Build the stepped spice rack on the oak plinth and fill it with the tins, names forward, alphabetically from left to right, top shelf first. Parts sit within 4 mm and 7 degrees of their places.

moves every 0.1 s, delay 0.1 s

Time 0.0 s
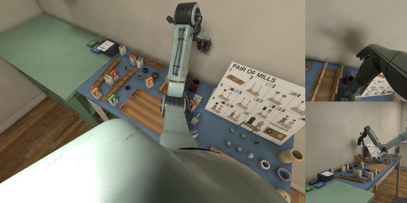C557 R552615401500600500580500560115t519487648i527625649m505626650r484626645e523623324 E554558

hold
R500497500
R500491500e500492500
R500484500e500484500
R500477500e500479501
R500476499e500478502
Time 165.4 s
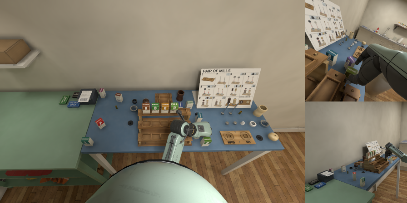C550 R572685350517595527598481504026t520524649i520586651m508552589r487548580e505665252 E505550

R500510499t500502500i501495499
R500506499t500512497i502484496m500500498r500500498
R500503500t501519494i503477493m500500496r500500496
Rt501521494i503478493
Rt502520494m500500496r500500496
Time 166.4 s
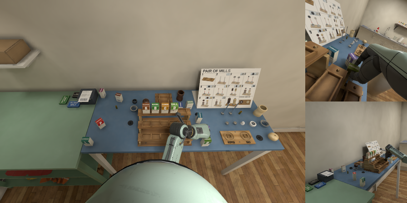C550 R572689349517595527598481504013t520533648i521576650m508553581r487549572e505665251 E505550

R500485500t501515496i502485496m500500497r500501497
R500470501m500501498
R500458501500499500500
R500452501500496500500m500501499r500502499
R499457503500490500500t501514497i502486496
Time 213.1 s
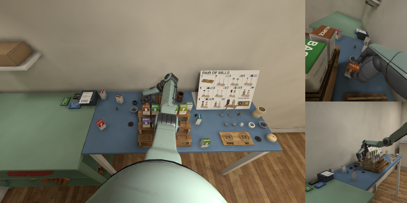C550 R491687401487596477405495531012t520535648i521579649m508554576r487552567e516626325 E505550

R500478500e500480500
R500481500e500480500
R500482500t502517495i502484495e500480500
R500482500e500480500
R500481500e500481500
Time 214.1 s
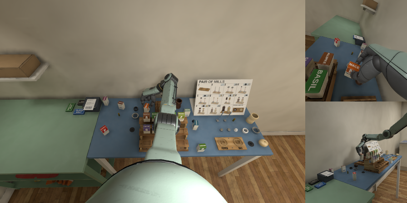C550 R491689402487596477405495531012t520535648i520579649m508554576r487552567e516625326 E505550

hold
hold
hold
R505487498500504500500
R511475498500509500500
R516470496500513500500
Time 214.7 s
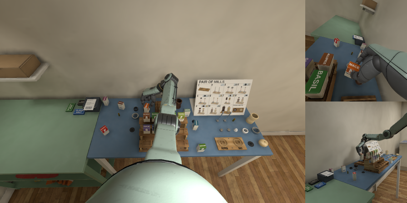C550 R492687401487596477406495533012t520535648i520578649m508554576r487552567e516627324 E505550

R519470494499516500500
R523469492499517500500
R526467490500517500500
R529468487500518500500
R531469484499518500500
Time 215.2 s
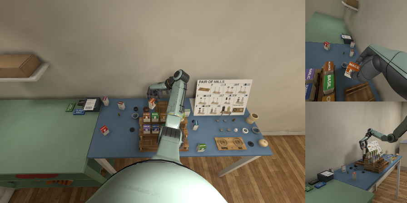C550 R503669398481597483420495560012t520535648i520578649m508554576r487552567e520638313 E505550

R531471480499517500500
R530475477499517500500
R530480475499518500500
R529484473499518500500
R526489470499517500500
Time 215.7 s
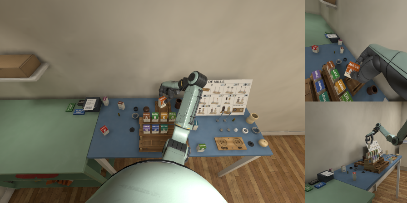C550 R520654387476597490446495584012t520535648i520578649m508554576r487552567e526646302 E505550

R524495468499517500500
R521503468500517500500
R518509468500518500500
R514517469499518500500
R510526471499516500500
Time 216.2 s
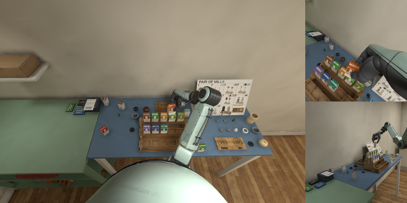C550 R533654369474597501481494598012t520535648i520578649m508554576r487552567e524657280 E505550

R507537479500512500500
R504546487500508500500
R501551493
R500550498499501499500
R500540500
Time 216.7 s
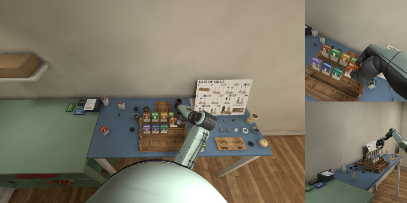C550 R536674360473596505497494600012t520535648i520578649m508554576r487552567e515663265 E505550

R500528500
R500515500
hold
hold
hold
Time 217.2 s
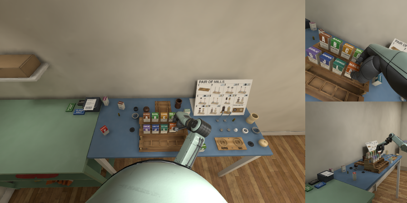C550 R536688360474597504498495600012t520535648i520578649m508554576r487552567e512664260 E505550

hold
R501503500500500501500
R502505500500501503500
R501505500
R501505500
R500506500
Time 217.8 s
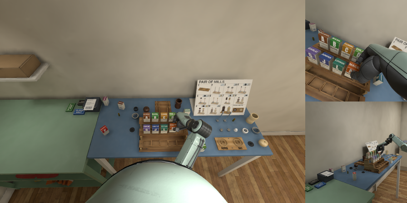C550 R536690360472596504499495600012t520535648i520578649m508554576r487552567e512664260 E505550

R500506500
R500505500
R500504499
R500503499
R500501500
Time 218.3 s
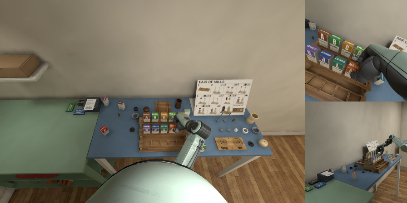C550 R536693360472596504499495600012t520535648i520578649m508554576r487552567e512664259 E505550

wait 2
Rt501509498i501492498
Rt500499500i500499500
Ri500501500
hold
Rt500500499i500501500
Rt500499500i500501500
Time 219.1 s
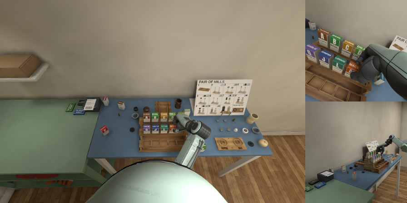C550 R536693360472596504499495600015t520533648i520581650m508554576r487552567e512664259 E505550

Rt500495500i499505500m500500501r500500501
Rt500489500i499509500m500499506r500498505
Rt500487500i499512500m500500507r500499506
Rt500488500i500512500m500500507r500499506
Rt500491500i500510500m500500507r500499506
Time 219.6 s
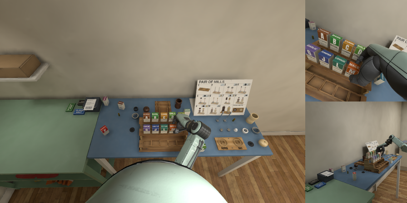C550 R536693360472596504499495600032t519522648i519592650m508553582r487551572e512664259 E505550

Rm500499506r500498505
Rr500498504
Rm500500502r500499503
Ri500501500
hold
R500499500
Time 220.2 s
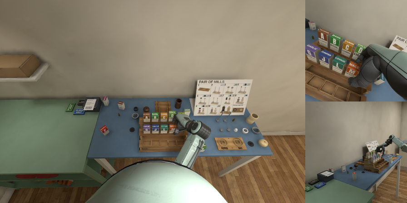C550 R536693360472596504499495600042t520514648i519599650m508553589r487548580e512664259 E505550

hold
R500499499
R500499499
R500491498
R500478497
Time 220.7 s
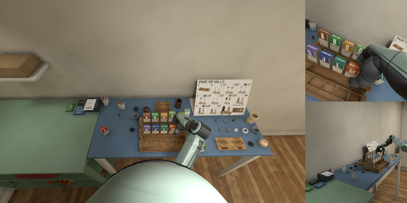C550 R536692360472596504499495600043t519514648i519599650m508553589r487548580e512664259 E505550

R500465498
R500456499
R496454501500497499500
R489458503500494498500i500499500
R479465505500490496500i500498500
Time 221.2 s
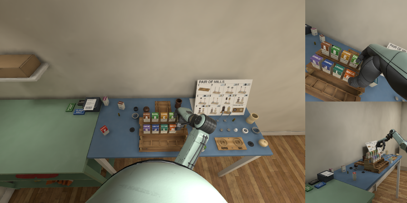C550 R535671359473596504496494600043t519514648i519599650m508553589r487548580e516662266 E505550

R470474508501485495500
R463481511502483494500
R457485514503483494500
R453489517503484494500
R451492519503485495500
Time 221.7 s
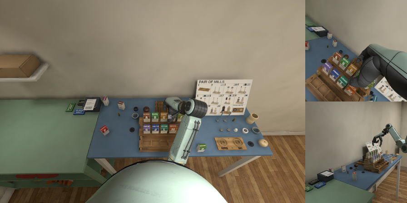C550 R516659365484599502468493594042t519514648i519598650m508553589r487548580e515660277 E505550

R451494521504485495500
R452495523504486496500
R452497524504487496500
R453500526504488496500
R454501528504488497500
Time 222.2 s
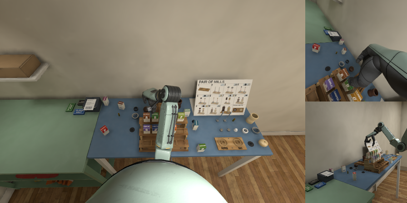C550 R490656377493600505443492582042t519514648i519598650m508553589r487548580e507656288 E505550

R455502529504488497500
R456503530504488497500
R458504532504488497500
R459505533505489497500
R460507534505489497500
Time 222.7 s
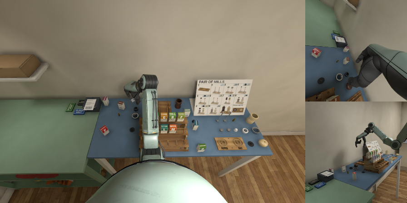C550 R465658394499600510425493566042t519514648i519598650m508553589r487548580e497649301 E505550

R461508535505488497500
R463509537505488497500
R466510536506488497500
R470511534506487497500
R474513532506488497500
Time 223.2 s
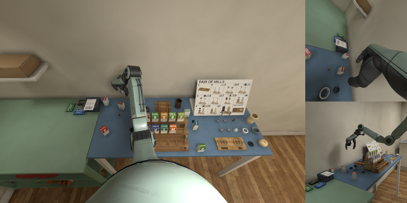C550 R444662413503598518411494545042t519515648i519598650m508553589r487548580e488636316 E505550

R479514529505490498500
R483516526505491499500
R487517521505493499500
R494519512503496499500
R499517504
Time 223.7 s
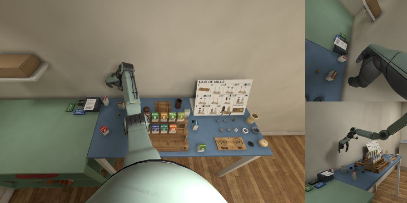C550 R433671427503597526404495529042t519515648i519598650m508553589r487548580e483624325 E505550

R501509501501500501500
hold
hold
hold
R500501500
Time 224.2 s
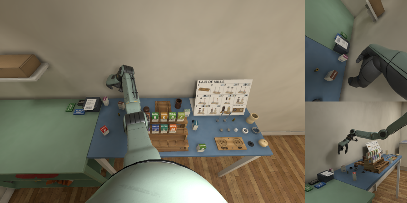C550 R433674427502596526404495528042t519515648i519598650m508553589r487548580e483624325 E505550

R500506500e500505500
R501513500e500512500
R501519500e500518500
R500524500e500520500
R500524500e500520500
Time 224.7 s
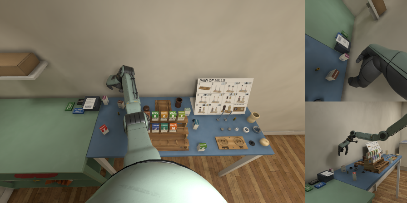C550 R434675428502596527404495528042t519515648i519598650m508553589r487548580e484626325 E505550

R500520500e500519500
R500518500e500519500
R500518500e500519500
R500517500e500519500
R500518500e500519500
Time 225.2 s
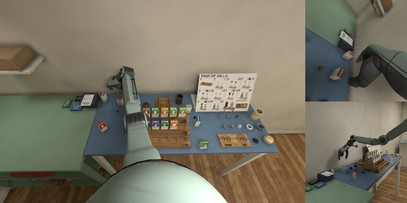C550 R434676428502596526404495528042t519515648i519598650m508553589r487548580e484625325 E505550

R500520500e500519500
R500519500e500519500
R500518500e500519500
R500517500e500519500
R500516500e500519500
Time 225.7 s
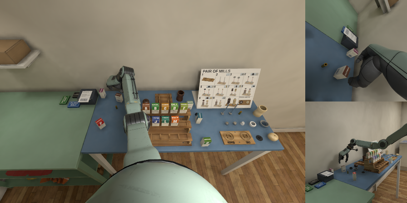C550 R434676428502596526404495528042t519515648i519598650m508553589r487548580e484626325 E505550

R500511500e500518500
hold
hold
hold
hold
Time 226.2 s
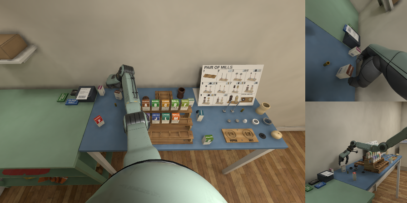C550 R434674428502596527404495528042t519515648i519598650m508553589r487548580e484624325 E505550

R500501500
R500503500t500502500i500498500
R500509500t500505500i500495500
R500516499t500509500i500492500
R500519499t500511500i500490500
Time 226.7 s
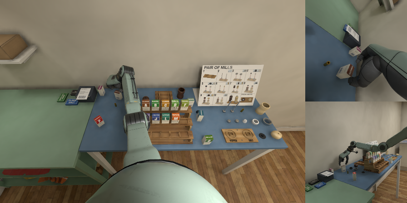C550 R434677428502596526404495528037t520517648i519594650m508553589r487548580e484625325 E505550

R500518500t500502500i500497500
R500513501t501512498i502487498m500500498r500500497
R501507500t500499500i500498500m500500501r500500499
Ri500501500m500500501r500500501
Rt501511499i501488498m500500499r500500499
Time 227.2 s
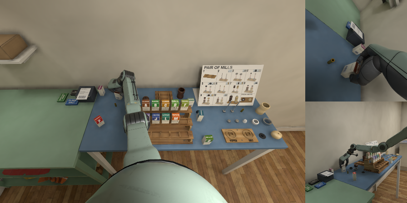C550 R434684428502596527404495528026t520525648i520587650m508552589r487548578e484624325 E505550

Rt502525494i503474493m500500496r500500497
Rt503533491i505467490
Rt503530491i505470491m500500496r500500496
Rm500500496
R500499500t502527493i504474493m500500496r500500497
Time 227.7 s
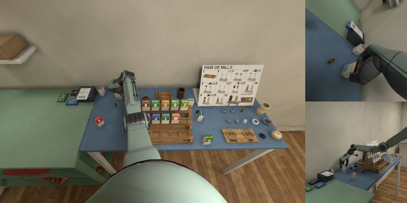C550 R434684427502596527404495528023t520527648i520584649m508552584r487548575e484625325 E505550

R500497500t502524494i504476494m500500496r500501497
R500489497500503500500t501521495i503479495m500500496r500501497
R501482493500506500500t501518496i502482496r500501497
R502481488500510500500t501515497i502484496m500501497r500501497
R503482484500514499500t501512498i502487498
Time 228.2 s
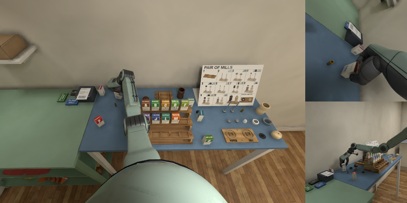C550 R434679426503596526406495532023t520527648i520585650m508552579r487549571e484628322 E505550

R503484480500517499500m500501498r500501498
R503486478500518500500r500502499
R504488475499517500500t501512498i501488498
R505488472499517499500t501511498i501490498
R504490469499518499500t501509498i501491498
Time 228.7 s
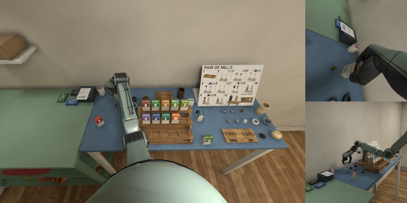C550 R437670413512596523422495562025t519526648i520585650m508554576r487552568e482643306 E505550

R504493468499518499500t501508499i501492498
R504495467500517499500
R504497466500517499500t501511498i501490498
R503500466499518499500t501515497i501487497
R503502466499518500500t501517497i502486497
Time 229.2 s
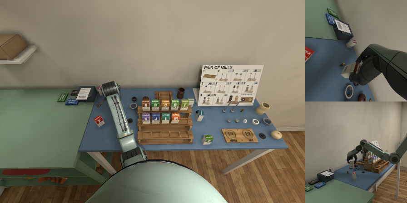C550 R440667395519596518447495585025t520525649i520585650m508554576r487552568e481652291 E505550

R503505466499517500500t501517497i502484497
R503507466499517499500
R502509468500517499500
R501512470500518499500t501514497i502486497
R501514473499518499500t501512498i502488498
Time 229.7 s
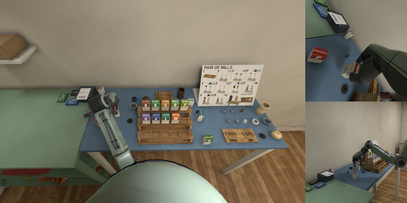C550 R441669377523597512474494597024t520526649i520585650m508554576r487552568e481657280 E505550

R500514476499517499500t500510498i501490498
R500515478500517499500t500509498i501491498
R500516481500516499500
R500518486499512500500t500508499i501492499
R500519492499508500500t501512498i502489498
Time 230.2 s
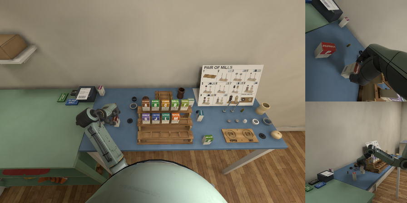C550 R442678363526597503510494599025t519525648i520585650m508554576r487552568e480659272 E505550

R500514497t501515497i502487497
R500508499t501514497
Rt500513498i501488498
Rt501513498
Rt501514497i502486497
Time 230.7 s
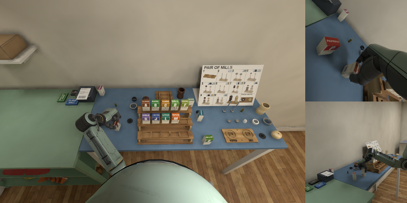C550 R442684362526597501515495599024t519526648i520585650m508554576r487552568e481660271 E505550

Rt501513498i502487497
Rt501510498i502490498
Rt500504500i500497500
Rt500499500i500501500
hold
Ri500501500
Rt500499500i500501500
Rt500498500i500503500
Rt500495500i500504500
Rt500497500m500499502r500499502
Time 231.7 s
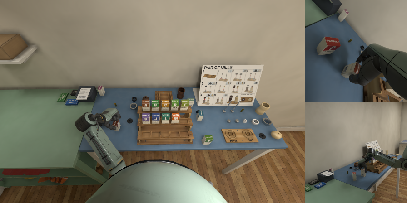C550 R442684362526597501514495599029t519523649i520589650m508554576r487552568e481660271 E505550

Rt500499500m500499507r500498506
Rr500499506
Rm500500507r500499507
Rm500500507r500499506
Rr500498505
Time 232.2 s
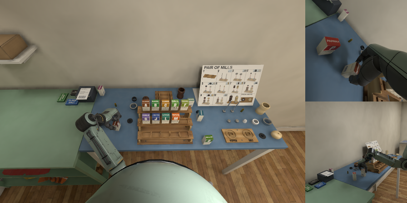C550 R442684362526597501514495599032t519521649i519591650m508553584r487550576e481660271 E505550

R500499500m500500504
R500498500
R500496500
R500486500
R500474500500499500500
